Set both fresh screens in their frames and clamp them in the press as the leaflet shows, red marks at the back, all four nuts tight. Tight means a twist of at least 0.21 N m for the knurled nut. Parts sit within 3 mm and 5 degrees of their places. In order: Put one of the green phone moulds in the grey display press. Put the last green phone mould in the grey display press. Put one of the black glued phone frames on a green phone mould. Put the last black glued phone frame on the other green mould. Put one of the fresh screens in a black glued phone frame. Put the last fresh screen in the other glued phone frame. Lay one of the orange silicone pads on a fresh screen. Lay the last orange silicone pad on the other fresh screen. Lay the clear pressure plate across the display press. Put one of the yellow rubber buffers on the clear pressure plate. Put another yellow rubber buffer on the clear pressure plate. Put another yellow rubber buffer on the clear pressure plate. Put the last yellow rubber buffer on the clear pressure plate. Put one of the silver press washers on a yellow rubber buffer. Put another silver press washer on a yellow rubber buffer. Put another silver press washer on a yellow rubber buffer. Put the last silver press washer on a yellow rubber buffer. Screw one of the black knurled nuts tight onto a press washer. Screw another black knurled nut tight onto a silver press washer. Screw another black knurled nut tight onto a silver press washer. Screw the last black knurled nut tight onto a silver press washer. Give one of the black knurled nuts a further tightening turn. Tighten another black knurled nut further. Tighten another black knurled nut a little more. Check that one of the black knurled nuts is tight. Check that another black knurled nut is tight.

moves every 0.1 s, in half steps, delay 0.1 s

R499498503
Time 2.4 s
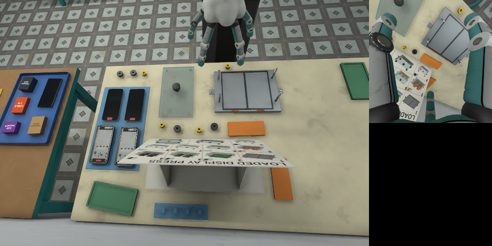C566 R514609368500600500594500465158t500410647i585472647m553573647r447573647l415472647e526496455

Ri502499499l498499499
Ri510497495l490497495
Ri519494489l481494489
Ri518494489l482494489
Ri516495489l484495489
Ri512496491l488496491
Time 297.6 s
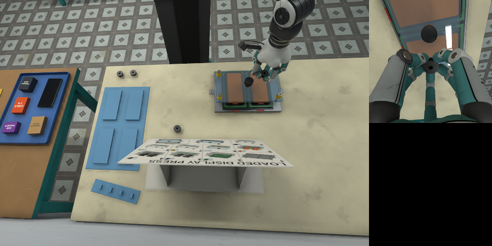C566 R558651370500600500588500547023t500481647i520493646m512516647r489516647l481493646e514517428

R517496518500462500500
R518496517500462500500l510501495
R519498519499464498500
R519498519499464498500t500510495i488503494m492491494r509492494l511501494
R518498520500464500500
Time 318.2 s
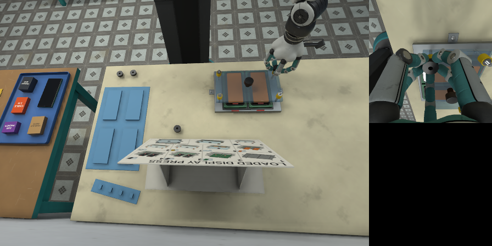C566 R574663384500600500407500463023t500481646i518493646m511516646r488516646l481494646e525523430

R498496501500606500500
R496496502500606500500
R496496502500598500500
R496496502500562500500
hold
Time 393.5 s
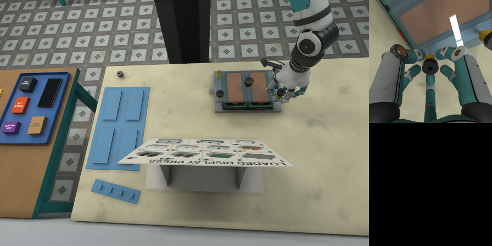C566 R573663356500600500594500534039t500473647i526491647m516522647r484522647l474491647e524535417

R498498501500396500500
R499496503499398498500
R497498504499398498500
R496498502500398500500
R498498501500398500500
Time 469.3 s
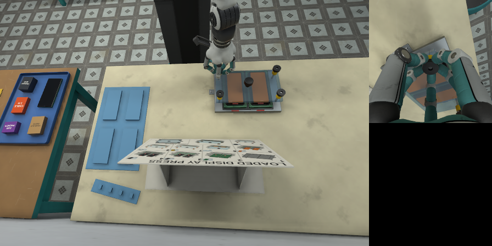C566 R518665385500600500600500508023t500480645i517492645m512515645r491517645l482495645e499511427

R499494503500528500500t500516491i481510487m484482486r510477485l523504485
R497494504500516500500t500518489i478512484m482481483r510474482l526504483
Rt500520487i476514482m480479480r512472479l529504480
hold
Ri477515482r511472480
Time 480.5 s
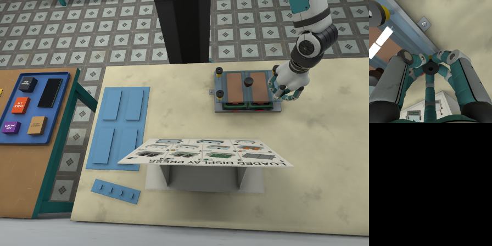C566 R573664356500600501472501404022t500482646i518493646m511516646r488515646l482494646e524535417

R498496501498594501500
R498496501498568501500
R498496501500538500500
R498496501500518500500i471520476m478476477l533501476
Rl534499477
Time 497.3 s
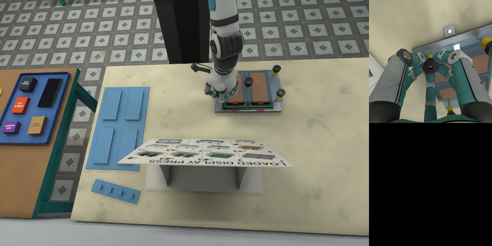C566 R517664358500600500596500527027t500478648i519494647m512517647r488517647l480494648e498520416

Rt500518490i481506487m487482487r514481486l522507486
Rt500520489i478507485m486480485r516479484l526508484
R499496503500504500500t500519490r514480485l524508485
R499496503500508500500
R499496503500516500500t500520489i476508484m486479484r514477483l525509483
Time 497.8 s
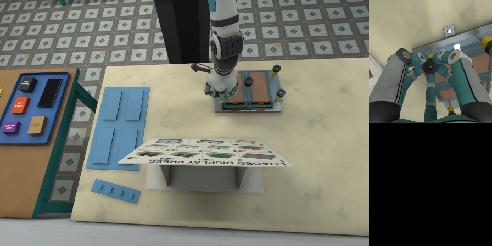C566 R517664358499600500597501525023t500480647i518494646m511516646r490516646l482494646e498520416

R499496503499526498500t500523486i474509481m484476481r516475480l528510480
R499496503499548498500t500525484i471510478m482474478r518473477l531510477
R499496503500574500500
R499496503500566500500t500525485m482473478r518472477l531511477
R499496503500542500500m483473478
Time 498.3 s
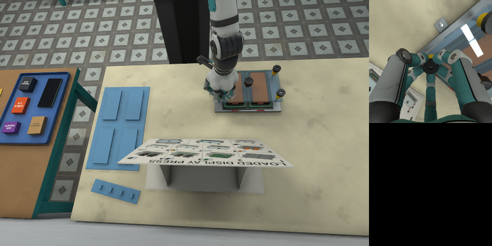C566 R517664358500600500598500478022t500481646i518495646m510516646r489515646l483493646e498520416

R499496503500520500500
hold
hold
hold
R499496503500542500500i470508478m484472478l530513478
R499496503500584500500
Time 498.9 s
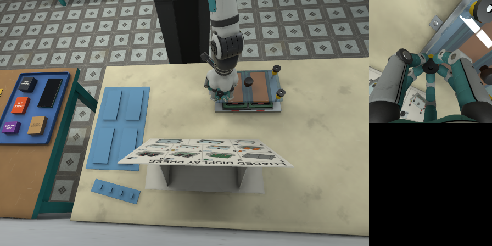C566 R517664358499600500594501466022t500481646i518495646m510516646r489515646l483494646e498520416

R499496503499598498500
R499496503499594498500
R499496503500570500500
R499496503500542500500i471510478r516471477l531510477
hold
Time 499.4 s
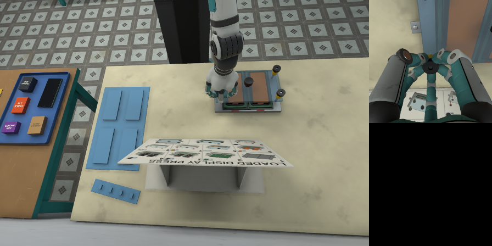C566 R517664358499600500542501409022t500481646i517492645m513514646r492517646l482497646e498520416

R499496503499506498500t500524485i472513478m481475478r513469477l532506477
hold
R499496503500500500500i472515478m480476478r512469477l532505477
hold
hold
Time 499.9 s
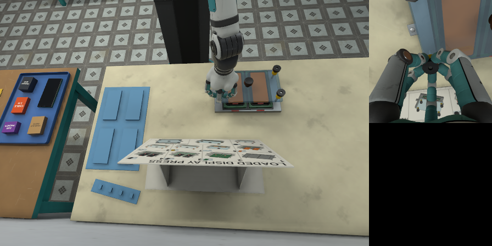C566 R517664358499600500540500408022t500481646i517493645m512515646r491517646l482496646e498520416

hold
R499496503500542500500i473515478r512468477l533505477
R499496503500584500500
R499496503499598498500
R499496503499594498500
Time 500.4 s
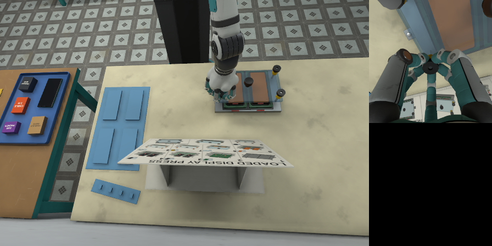C566 R517664358499600500501500400022t500481646i517493645m512515646r491517646l482496646e498520416

R499496503500570500500
R499496503500540500500i473516478m480475478r511467477l533504477
R499496503499518498500
hold
hold
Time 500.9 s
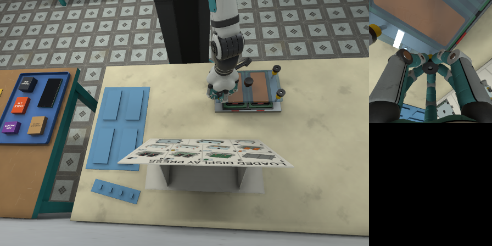C566 R517664358500600500458500409022t500481646i517494645m511515646r490516646l482495646e498520416

hold
Rm484473479l532508477
R497496504500524500500i472509479m487471479r517472477l530514477
R497496504500564500500i472506480m490470479r520474477l529517477
R497496504500590500500
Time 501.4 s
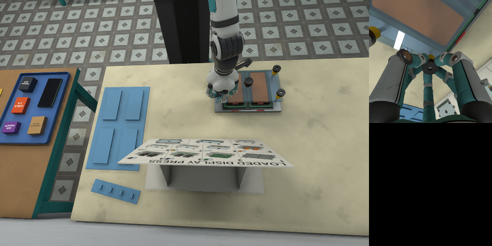C566 R517664358499600500446500416022t500481646i518500645m506518645r485512646l484490646e498520416

R497496504499598498500i471505479m490469478l529517476
R499496503499584498500
R499496503500556500500
R498496501500530500500i470508478m487470478l529515478
hold
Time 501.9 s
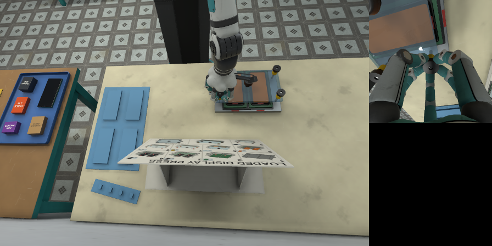C566 R517664358500600501404500471022t500481646i519496646m510517646r489515646l483493646e498520416

hold
hold
Ri469508478
R500494500
Ri469507478m487470478r516472477l528516478
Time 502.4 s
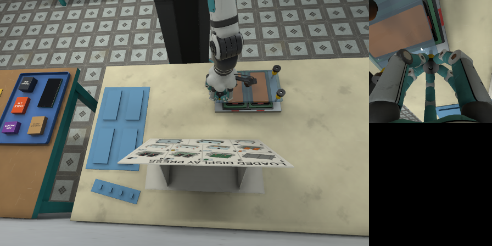C566 R517664358500600501404500472022t500481646i519496646m510517646r489515646l483493646e497520416

hold
hold
hold
Rm488469477r517472477
R500494500500520500500
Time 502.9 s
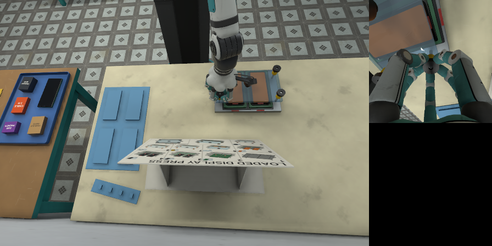C566 R517664358500600501404500472022t500481646i519496646m510517646r489515646l483494646e497520416

R500494500500558500500i469506477l528517477
R499494498497588499500
R499494498497598499500i469509477r514470477l528513478
R497494499500586500500i471512477m482473477r511468476l530508478
R498494501500558500500i473517479m480477479r507466477l531502479
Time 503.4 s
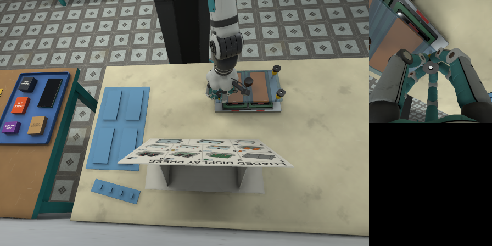C566 R517665358500600500406500535022t500482646i515488645m517510645r497519645l482502645e497520415

R498494501500532500500i476521479m477480480r504464477l532498479
Ri476523479m476481480r502463477l532495479
Ri477524479m475482480r502463477l533494479
Ri477524479r501463477l533494478
Ri477525479m476481480r502462477l534494478
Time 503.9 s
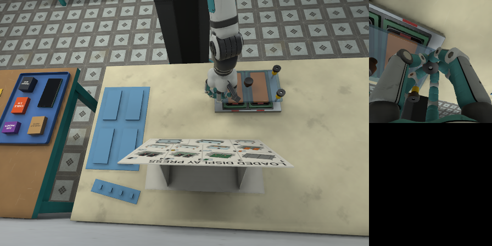C566 R517664358500600501415500553022t500481646i515489645m515511645r495518646l481500646e497520415

hold
R501494502i477524479m478480480r504463476l535496477
R501494502498508501500
R501494502497522499500
R502494504499538498500r508464474l536500475
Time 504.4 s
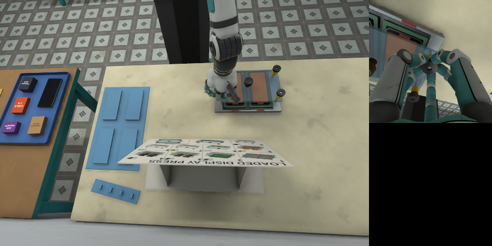C566 R517664357500600501418500557022t500481646i516493645m510514645r489516647l480495647e497520415

R502494504500550500500
R502494504498552501500
R502494504498538501500
R502494504500520500500
hold
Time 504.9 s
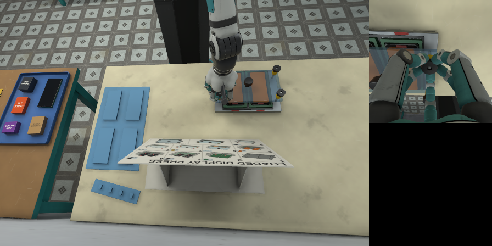C566 R517664357500600500443500582022t500481646i516494645m510515645r488516647l480494647e497520415

R502494504498504501500i477520480r509464474
hold
hold
Rm483478481
R499498503500500500500
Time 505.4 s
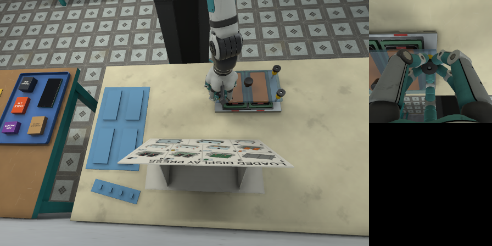C566 R517664357500600500445500583022t500481646i516495645m509515645r487516647l480494647e497520416

hold
hold
Ri478519481r511464473l537503474
R498498501500500500500
hold
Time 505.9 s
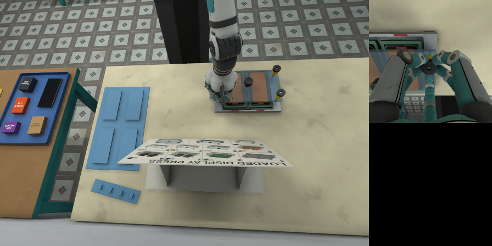C566 R517664357500600501443500582022t500481646i516496645m508515645r486515647l480493647e497520415

Rt499524485i479518482m485477482
R499498503
R498498501500500500500
Rt499524485i479517482m486477482r513465473l537505473
Rt499524485
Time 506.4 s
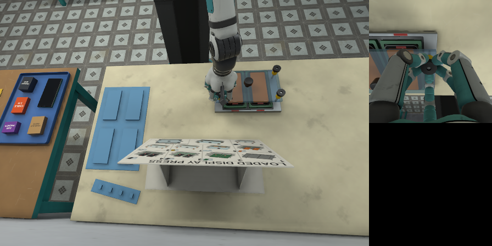C566 R517664357501600501443499582022t500481646i516496644m508515645r486515647l480493647e497520415

Rt499524485i480516483m487477483l537506473
Rt499523486i479514484m488478484r515467474l536507475
R501496502t499511494i490506493m494489493r507482490l519503490
R505496504498502501500t500499500i500501500m499500500r500499500l501500500
R505494504498500501500i501500500m500500499r499500500l500499500
R503496505498496501500m500500499r499500500l500499500
R502498504498482501500t500500499i500501499l499499500
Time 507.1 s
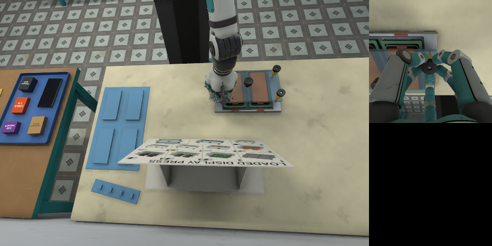C566 R517664357500600501443500582027t500479647i518495646m509518646r486518648l478493648e497520416

R500498504500464500500t500499500i500500499m500500499r498499499
R499498503500440500500t500495500i504498499m502502499r496503499l495498500
R499498503500414500500t500493500i506496500m505503500r497505499l496499500
R499498503500400500500t500495500i507496501m507503500r499505500l497499499
R497498504500396500500t500498500i504498502m505502501r501503500
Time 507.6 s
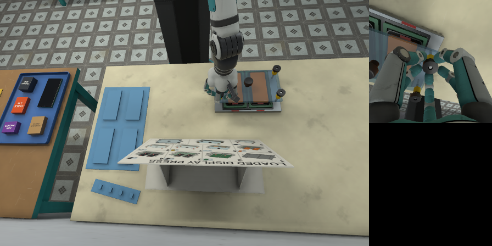C566 R518664357500600500408500540036t500474647i523493645m513521646r482520647l475491648e498520416

R497498504500396500500m502501501
R496498502502396499500
R496498502502396499500
R498498501500396500500m500499500
R499498503500396500500
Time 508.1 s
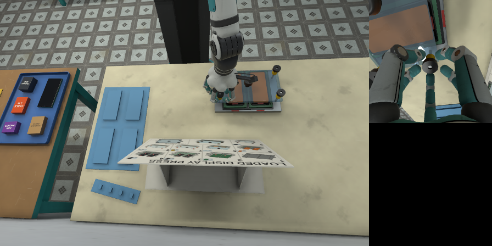C566 R517664357500600501416500446039t500473647i526492647m516522647r484522647l474491647e498520416

R499498503500396500500
R497498504500396500500
R498498501500396500500
R498498501500396500500
R498498501500396500500
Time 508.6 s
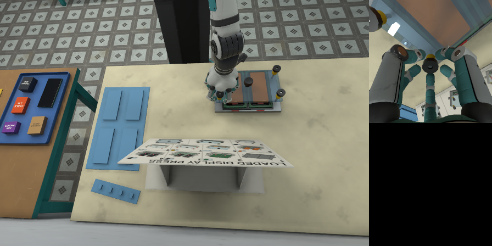C566 R517664357499600500499500400039t500473647i526492647m516522647r484522647l474491647e498520416

R497498504500396500500
R497498504500396500500
R498498501500422500500
R498498501500466500500
hold
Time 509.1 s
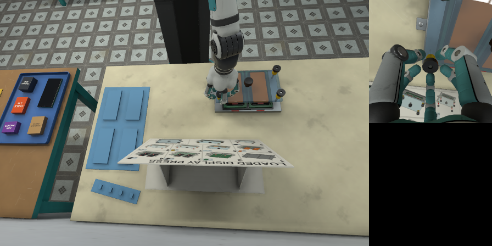C566 R517664357499600500574500432039t500473647i526492647m516522647r484522647l474491647e498520416

R499498503500500500500
Rt500501500i499500500m499500500l500501500
Rt500504500i496501500m497497500r503497500l504502500
R497500504t500508500i493502500m495494500r505494500l507503500
R497500504500504500500t500510500i490503500m494491500r506491500l510503500
R496500502500508500500t500506500i494502500m497495500r503495500l506502500
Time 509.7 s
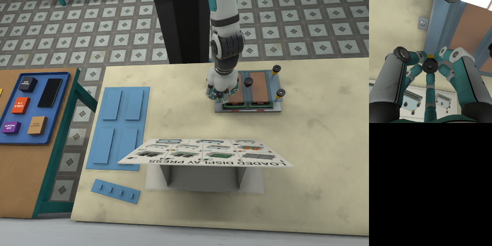C566 R517664358499600500573501432027t500479647i520493647m512518647r487518647l479494647e498520416

R498498501500518500500t500500499i495502499m500499499r502497499l501500499
R498500501500532500500t500511494i486505492m490487491r508488492l514504492
R498500501499536498500t500520489i476508484m483478483r514479484l525507484
R498498501499530498500t500519490i478509485m484480485l524506486
R498498501500520500500t500521488i475511482m482479483r513476483l526506483
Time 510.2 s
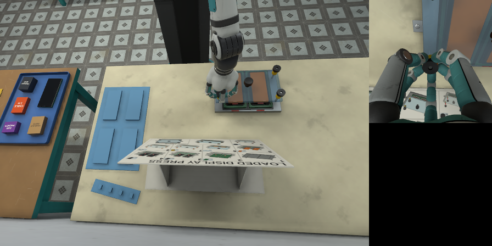C566 R517664358500600500554500416023t500481647i517492647m513514646r491517646l481496646e498520416

Rt500522486i473513479m480477479r513473480l530505480
R499496503t500524484i471515476m477475476r514470477l532504477
Ri471516477m477476477r513470478
Rt500524485i472516477r513469477
Rr512469477l533503478
hold
Ri472517477m477476477r512468477l533502477
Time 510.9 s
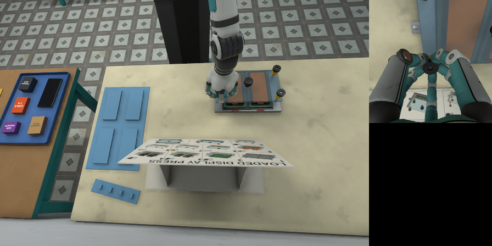C566 R517664358499600500552501414022t500481646i516492646m512514646r492517646l481496646e498520416

hold
hold
R499496503500544500500i473518477r511468477l533502477
R499496503500586500500
R497496504500600500500i473520477m476477477r510467477l534500477
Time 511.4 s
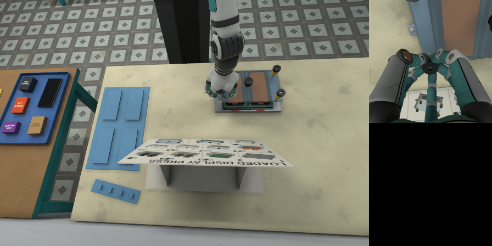C566 R518665358499600500514501401022t500482646i515490646m514512646r493518646l481498646e498520416

R497496504499596498500i474522477m475479477r508466476l534498477
R497496504499572498500i476524477m473481478r505464476l535493477
R497494504500542500500t501523485i478528478m470484478r501462476l536487477
R499494503500522500500t501523485i480531478m468486479r498460477l535483478
Rt501523485i480533478m466487478r498460476l535480478
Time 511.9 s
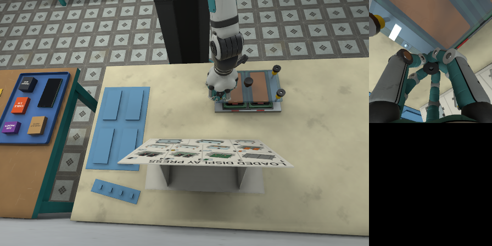C566 R517665358499600501471501404022t500482646i513486645m518508645r494518645l483505644e498520416

Rt501523485i480533477m464488478r502462476l535477478
Rt501523485m463489477
Rt501523485m462489477
Rt501523485m462490477r504462475l535477477
R501494502500508500500t501523485i480532478
R501494502500526500500t502523485
